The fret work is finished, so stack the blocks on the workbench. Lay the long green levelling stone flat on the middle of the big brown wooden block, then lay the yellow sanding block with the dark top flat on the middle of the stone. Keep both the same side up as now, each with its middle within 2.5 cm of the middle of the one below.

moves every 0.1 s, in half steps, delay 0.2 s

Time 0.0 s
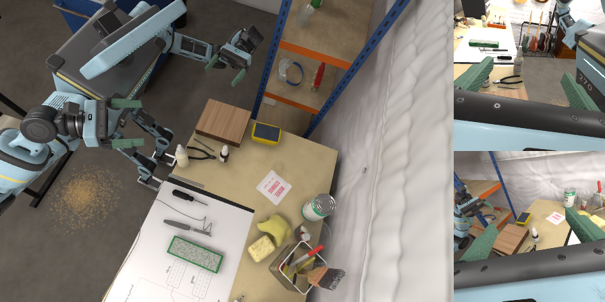C564 R450640333596522520521497402110e346673286 L500674405442515420419506559110e500727485

hold
R498494501 L500494500
R496478501e491478504 L498478501499500498500e498472511
R494460502499500498500e483456508 L497460502e496448518
R494448502e478440511 L497446502e494434519
R497442502499500498500e478434514 L497442502500500500500e495432514
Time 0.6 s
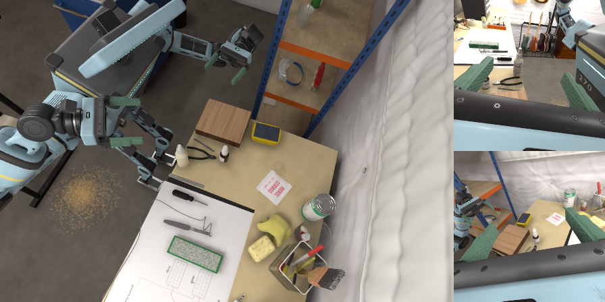C564 R450638333596522520521497402110e345670287 L500672405442515420419506559110e501725486

R498444501e478434514 L498444501e493436510
R498456501e480442513 L500454500e489444508
R497462500e478444511 L500460500500500500500e486448508
R500462500e478440514 L500464500e483448508
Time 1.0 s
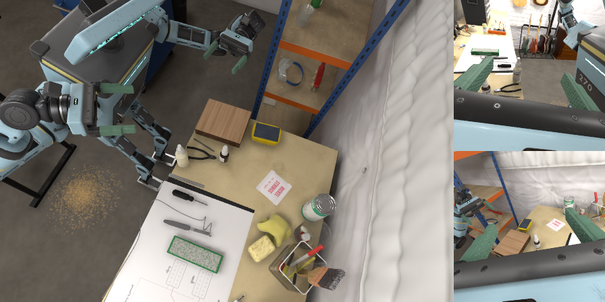C564 R449625334596521520521496402110e341656290 L499658405443515420419507559110e499710489

R503468498e476436515 L502470499e480448510
R509484496501500502500e476442515 L506488498501500502500e476458511
R511502494502500503500e487464510 L508504497502500503500e483480508
hold
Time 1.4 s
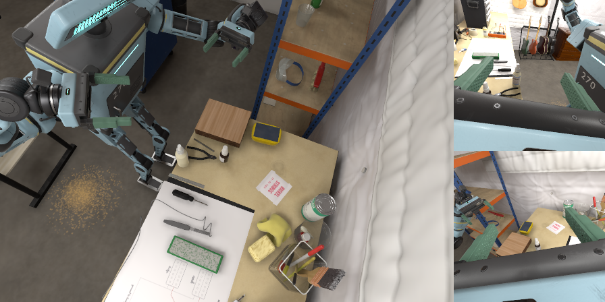C564 R449617334596521520521496402110e336643293 L499650405442515420420508559110e496698491

R503506498 L503506498
hold
R497494502
R499502498500502500496 L498498507500498500500
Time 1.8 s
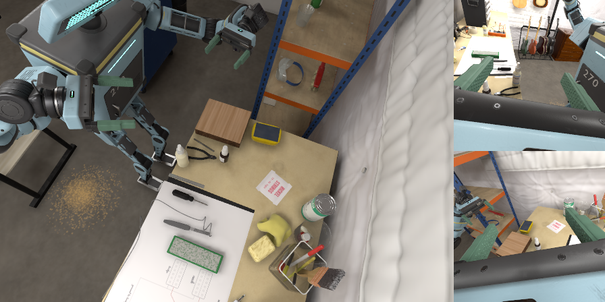C564 R451618333595522520521497402110e334639294 L500652404442515420420505559110e494696491

R504520479500504503500 L498498521503490500500
R510542460499506506500 L498500541507482500500
R514560442500510507500 L496500555510476500500
R514572432500514510500 L496502561513472500500
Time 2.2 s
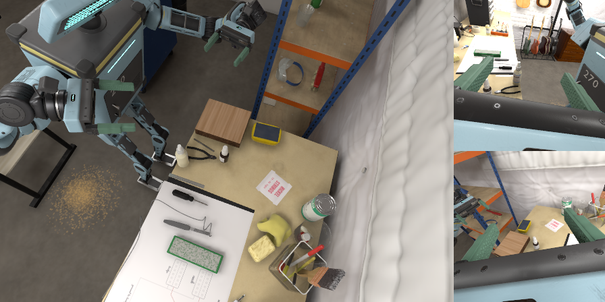C564 R451621330595524518519497402106e335640294 L500652408446516417417504555110e493696494

R516572431501514512500 L496500558513470500500
R516568435501514512500e566620465 L498500554511472502500
R517572432502516513500e571624474 L500502553511472502500
R517580427504518515500 L500502553513470500500
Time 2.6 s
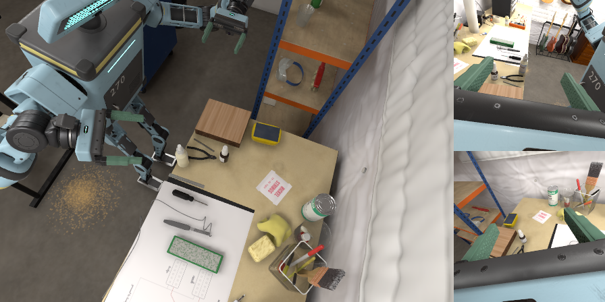C564 R454635316595530510510499401106e340657287 L499652420465523409407500536110e489695512

R515578424501520514500 L498498557513468500500
R515584424501520514500 L499504558514468502500
R516582425502520516500 L499502558514468502500
R519584426502520516500 L499502558513470500500
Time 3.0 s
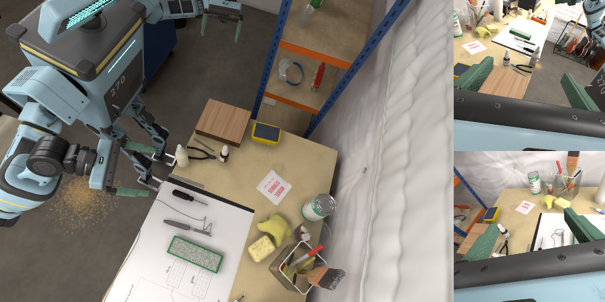C564 R458652301592539498498501400106e351679284 L499653432486532406401497513110e481691529

R519584426501520514500 L498502561513470500500e438458571
R519584428501520514500 L498502564514468502500e434452565
R520584433501518514500 L495502564514470502500e442472549
R521582434501518514500 L496500561513474500500e462502526
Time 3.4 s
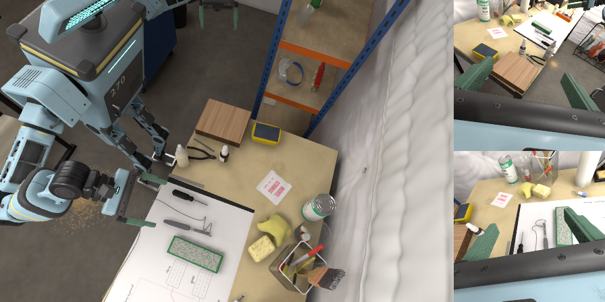C564 R462668287587548488485502401106e351686285 L499653443505540408400496492110e469682545

R522590436501518514500 L497504552510478500500e480526507
R524586439501516512500 L498502544507482500500
R528584447501514512500 L499502528504490502500
R528584457501512512500 L500502510
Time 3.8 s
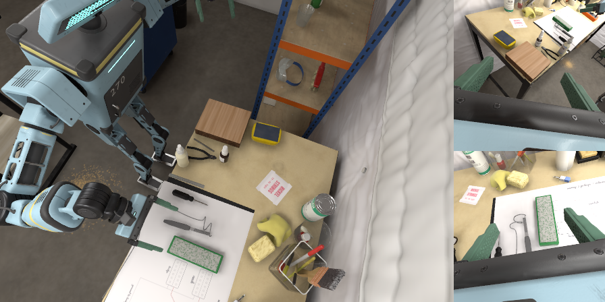C564 R468688271578558476471500404106e354688286 L498654457525548416405497470110e460681552

R528572467500510507500
R524558479 L500500500
R516536488
hold
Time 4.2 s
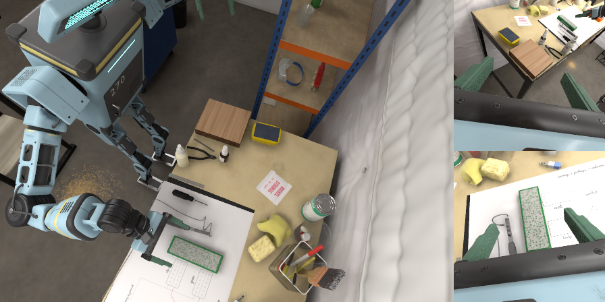C564 R474705262572563471463500407106e361696287 L498654460527549417406496467110e459684551

hold
hold
R500500500
R504508499
R519536496
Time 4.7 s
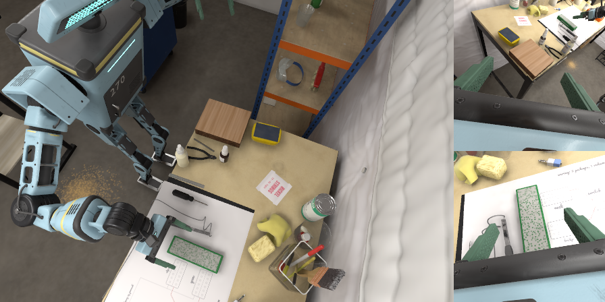C564 R475708261572563471463499407106e363698288 L498654460527549417406497467110e459684551

R532562493500498500500
R540576487
R541574484
R536558488
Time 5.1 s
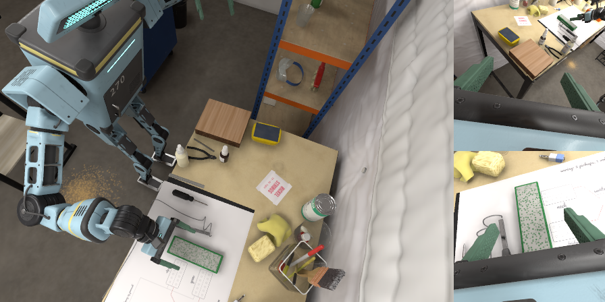C564 R478714260572563471463500407106e366702289 L498654460527549417406497467110e459684551

R524538492
R512516496
hold
hold
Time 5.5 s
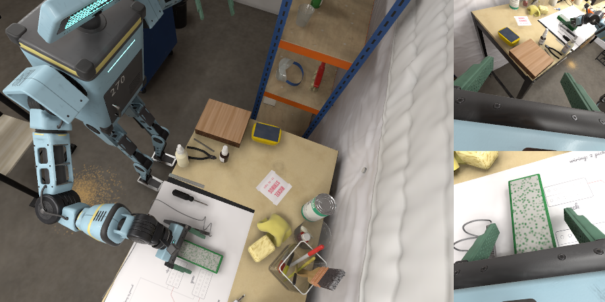C564 R486728257572563472464500407106e373708293 L498654460527549417406497467110e459684551

R499500498500500500460
R500500500500500500460
R500500500500500500460
R500500500500500500460
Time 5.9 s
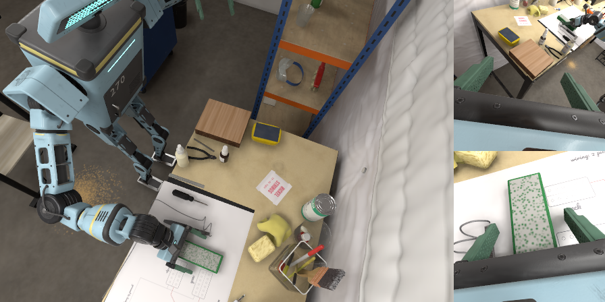C564 R487729257572563472464499407105e374709293 L498654460527549417406497467110e459684551

R500500500500500500460
R500500500500500500460
R500500500500500500490
R500500500500500500490
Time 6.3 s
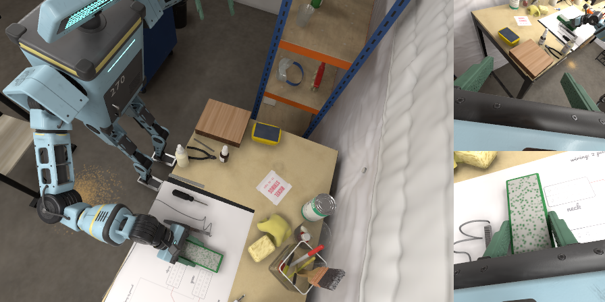C564 R487729257572563472464499407060e374709293 L498654460527549417406497467110e459684551

R500500500500500500490
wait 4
R501474502
R501444504
R504410509
R503396518 L500500503
R505392526500502500500
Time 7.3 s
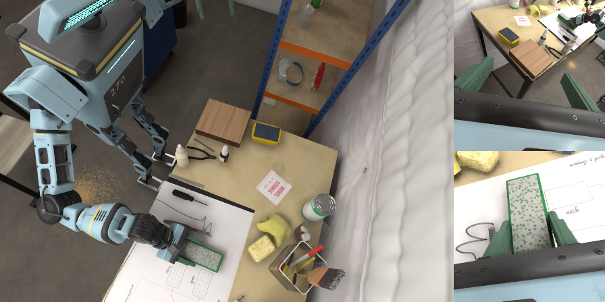C564 R487723257572563472464499407060e374707292 L498654459527549417406497467110e459684551

R507396532500504500500
R510402543500506500500
R510408553499508498500
R513418568499510498500
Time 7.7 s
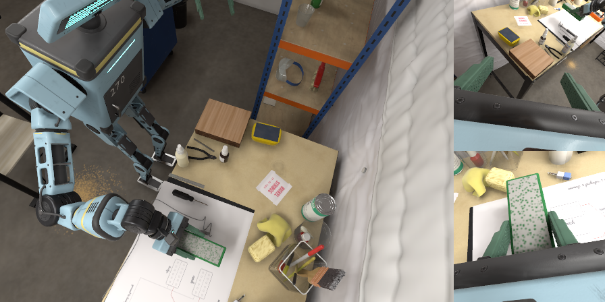C564 R488702263572563470462499407060e379700289 L498654460527549417406497467110e459684551

R516428578502510499500
R516444588502508499500
R517458595500510500500
R517468600500510500500e566486518
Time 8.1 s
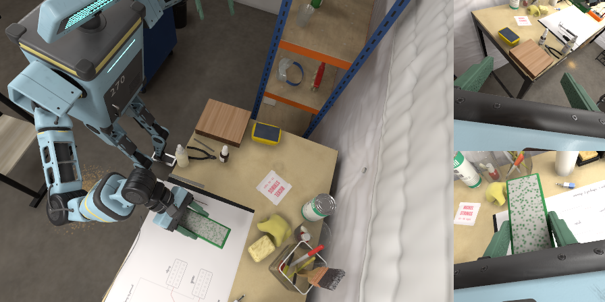C564 R490685274570563466457499410060e390695290 L498654460527549417406497467110e459684551

R519474601500510500500e556466511
R518484604500510500500e550452507
R518488604499510498500e551444512
R517498605500510500500e556444518
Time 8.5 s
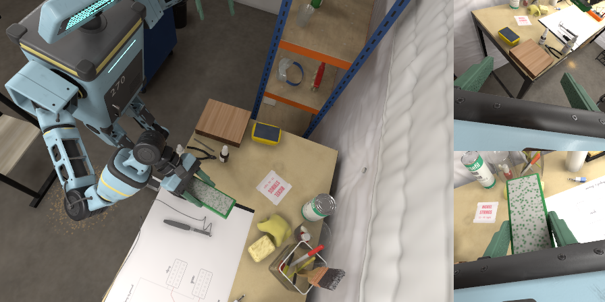C564 R493677295567563461450500413060e404691293 L498654460527549417406496467110e459684551

R517494605502510499500e561440524
R517498602501510502500e565438534
R517500602501512502500e565436544
R517500605500512500500e564432552
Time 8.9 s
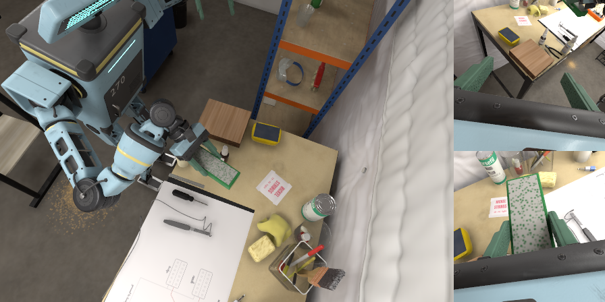C564 R497675317564562455443499418060e416679297 L498654460527549417406497467110e459684551

R517502605500510500500e562432559
R517510605500510500500e559436566
R515512604502510499500e557436575
R516518601502510499500e550440580
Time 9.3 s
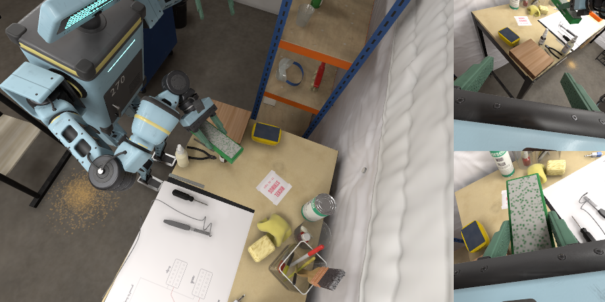C564 R501676339559563449436499423060e430665308 L498654460527549417406497467110e459684551

R516526601500508500500e546446588
R515538596500508500500e539452591
R513550590500508500500e533460593
R511564582500508500500e527472592
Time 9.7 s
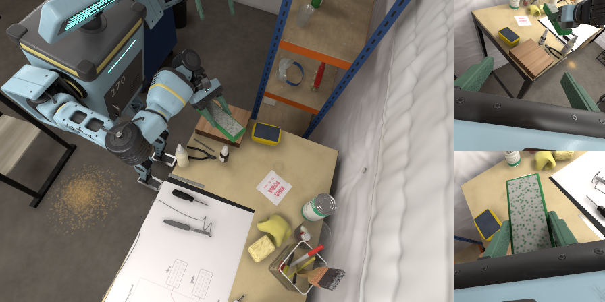C564 R505681364555563445429499429060e441652325 L498654460527549417406497467110e459684551

R510574573502506499500e523480590
R509576558502504499500e518498577
R508576547e518526557
R505566534e514536539
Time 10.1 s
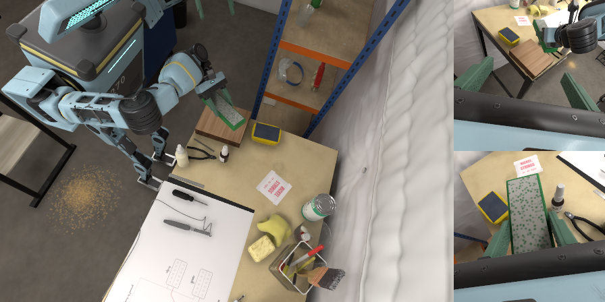C564 R508694382551562441425499434060e448645346 L498654460527549417406497467110e459684551

R501558522
R501528512
hold
R498498501
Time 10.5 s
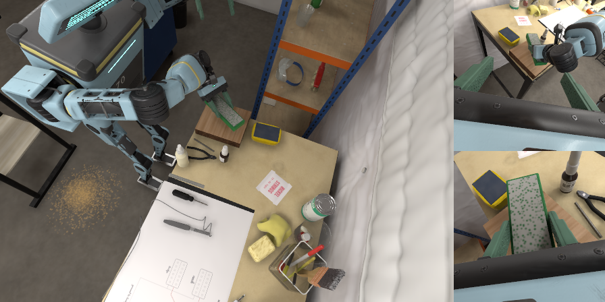C564 R509708389551563441424499435060e451652355 L498654460527549417406496467110e459684551

hold
R500502500
R502518496
R501536492
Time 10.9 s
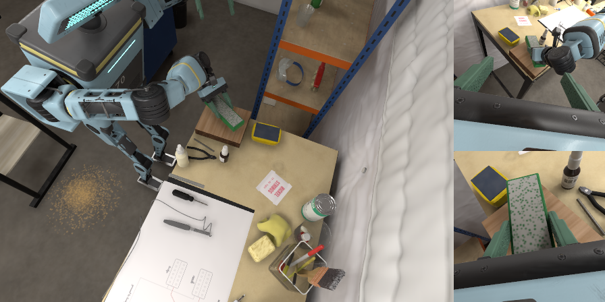C564 R509710390551563441425500434060e451653356 L498654460527549417406497467110e459684551

R501536492
R501528494
R500520497
R498516501
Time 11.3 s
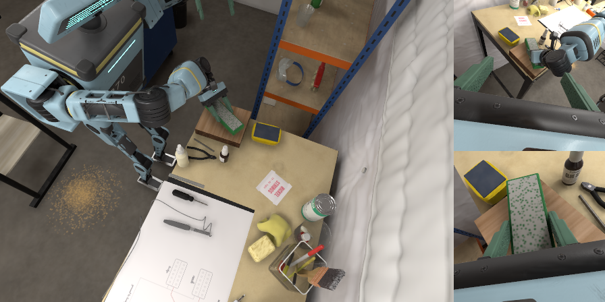C564 R509716389551563441424500434060e451656355 L498654460527549417406496467110e459684551

hold
hold
hold
R500498500500500500500
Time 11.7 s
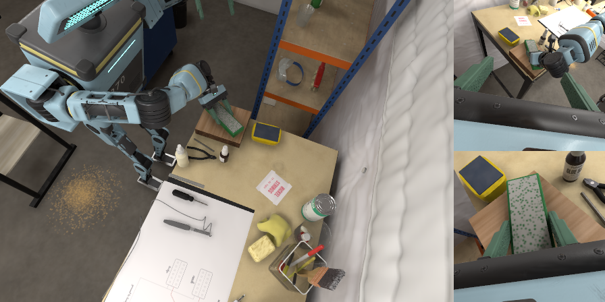C564 R509719389551563441425499434060e452658356 L498654460527549417406497467110e459684551

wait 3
R500500500500500500540
R500500500500500500540
R500500500500500500540
R500500500500500500540
R500500500500500500540
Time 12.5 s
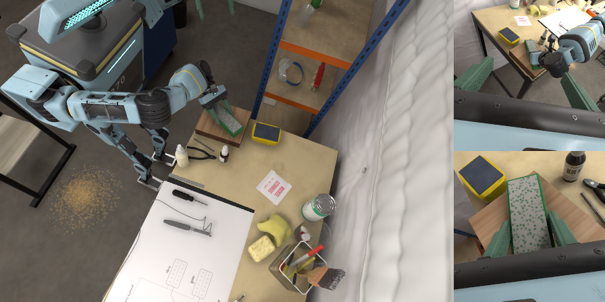C564 R509719389551563441425499434060e452658356 L498654460527549417406497467110e459684551

R500500500500500500533
hold
hold
hold
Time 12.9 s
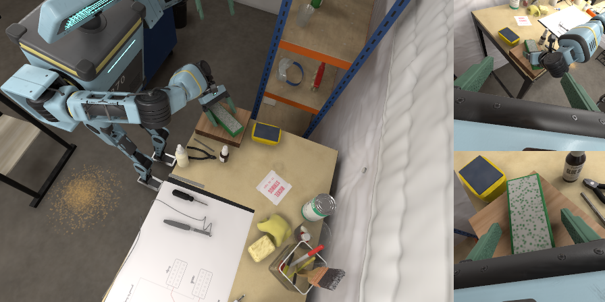C564 R509719389551563441425499434104e452658356 L498654460527549417406497467110e459684551

hold
R496478505
R494454509
R512434506503492500500
R533432498504482505500
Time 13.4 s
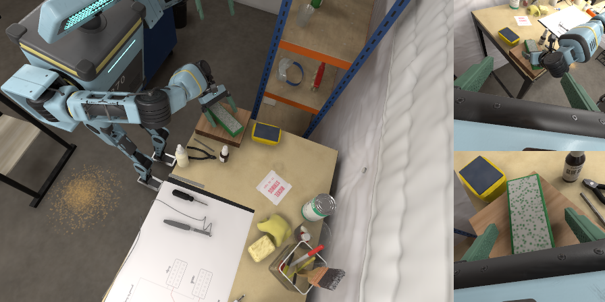C564 R509718389551563441425499434108e452657356 L498654460527549417406496467110e459684551

R554448485505474506500
R566472478505468506500
R572490476505466506500
R572498476505466506500
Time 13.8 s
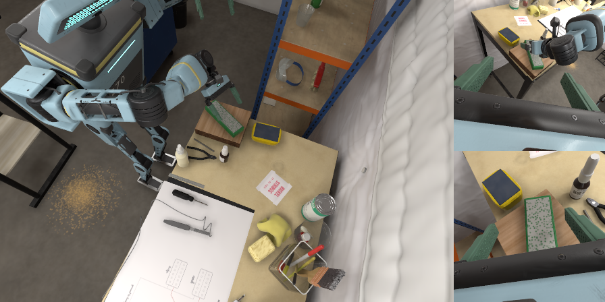C564 R514705389554565447431499428108e450649351 L498654460527549417406497467110e459684551

R570506477505466506500
R569512478505466506500
R569522478505468506500
R564528479505472506500
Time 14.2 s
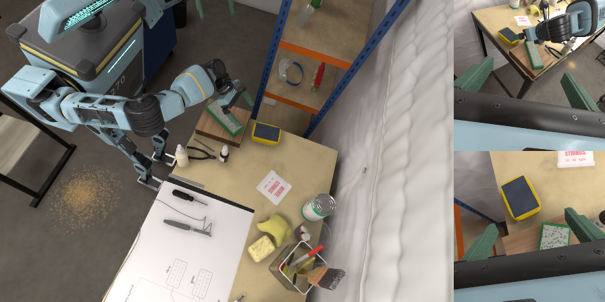C564 R531704384562570466453498412108e448651344 L498654460527549417406497467110e459684551

R552536483504478505500
R536538488501486502500
R518526494
hold
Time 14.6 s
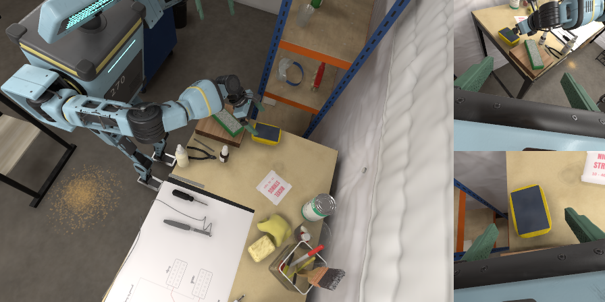C564 R544709379564574481472500404108e449658342 L498654460527549417406497467110e459684551

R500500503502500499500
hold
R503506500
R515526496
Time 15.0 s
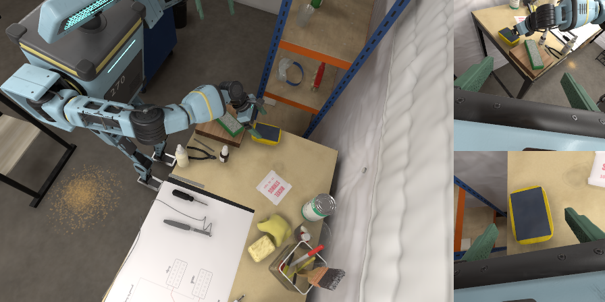C564 R547712379565574483475500403108e449660343 L498654460527549417406497467110e459684551

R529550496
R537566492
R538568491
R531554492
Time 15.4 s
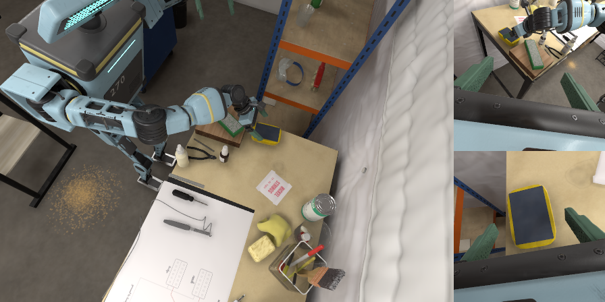C564 R550718378565574484475500403108e450664346 L498654460527549417406497467110e459684551

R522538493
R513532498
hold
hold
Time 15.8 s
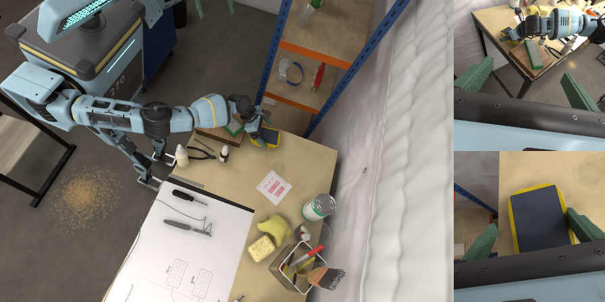C564 R556729376565574482475499403109e452673355 L497654460527549417406497467110e459684551

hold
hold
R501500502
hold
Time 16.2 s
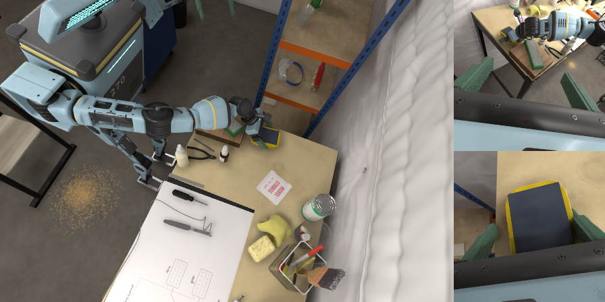C564 R557730376565574483475500403109e452675356 L498654460527549417406497467110e459684551

R499500496500500503500
R494500482503500510500
R491502474502500513500
R493500480
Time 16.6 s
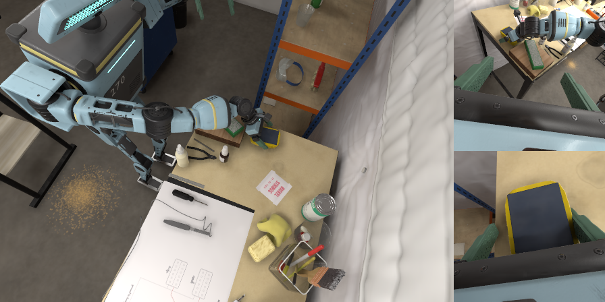C564 R557730376564575483475500403108e452675356 L498654460527549417406497467110e459684551

hold
R500500500501500502500
hold
hold
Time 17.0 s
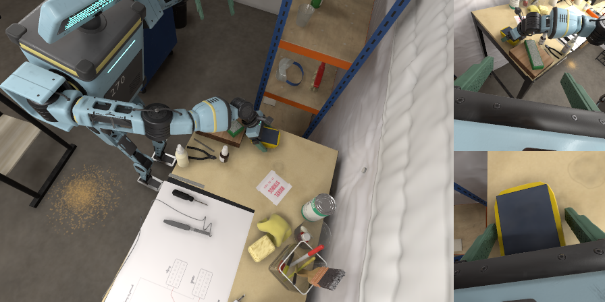C564 R556730372560579484475500403108e452674354 L498654460527549417406497467110e459684551

R499500498500500500460
R500500500500500500460
R502500499499500498463
hold
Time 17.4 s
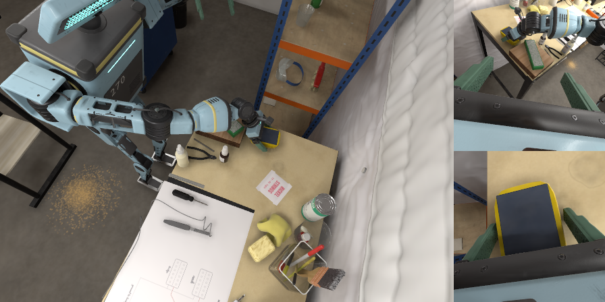C564 R556731372559579485475500403097e452674355 L498654460527549417406497467110e459684551

R500500500500500500500
hold
hold
R500502500500500500497
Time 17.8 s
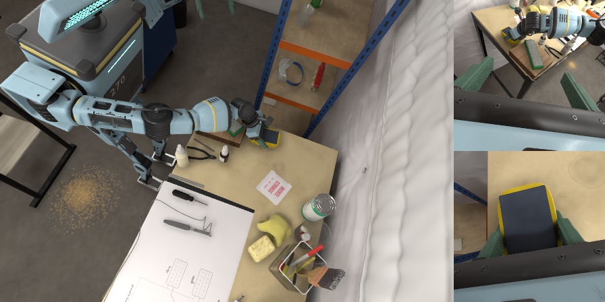C564 R556730373560579485475500403071e452674355 L498654460527549417406497467110e459684551

hold
hold
R499476498498500501497
R496446501498502501500
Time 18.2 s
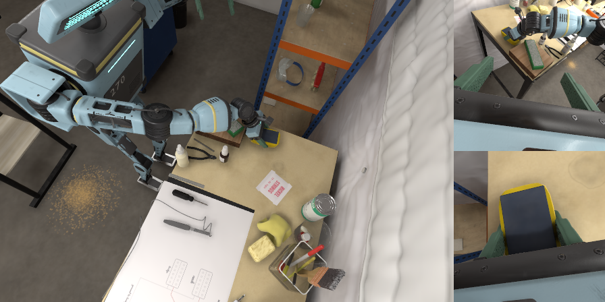C564 R556730373560579485475501403068e452674354 L498654460527549417406497467110e459684551

R488414504500510500497
R474406509502520499500
R458406511500530500497e496428488
R443418518500534500500e492430493
